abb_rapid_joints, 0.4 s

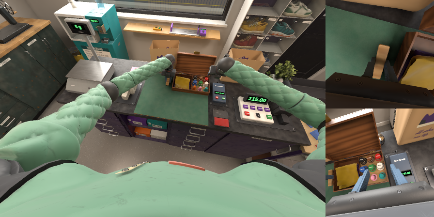R joints 40 57 -54 112 34 -73 -118, 791 -373 1075, 56 -11 -82, -20 -98 0, 59. L joints 56 9 -70 60 54 -84 36, 896 -52 909, 0 0 -100, -20 -98 0, 26. Torso joints 935. Base. Head 0 58. Camera 136 -6 1679, 52 0 -85, 0 -100 0
T_ROB_R: MoveAbsJ [40.1,57.4,-53.7,112.1,33.7,-73.0,-118.3], vmax, fine, tool0;
T_ROB_R: g_MoveTo 59.0;
T_ROB_L: MoveAbsJ [56.0,9.0,-69.6,60.4,53.7,-84.1,35.8], vmax, fine, tool0;
T_ROB_L: g_MoveTo 25.9;
Set_torso [935.1];
Set_base [0.0,0.0,0.0];
Set_head [-0.1,57.9];

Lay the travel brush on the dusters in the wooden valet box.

T_ROB_L: MoveAbsJ [56.3,9.2,-69.4,61.3,53.8,-84.9,36.1], vmax, fine, tool0;
T_ROB_L: g_MoveTo 21.9;
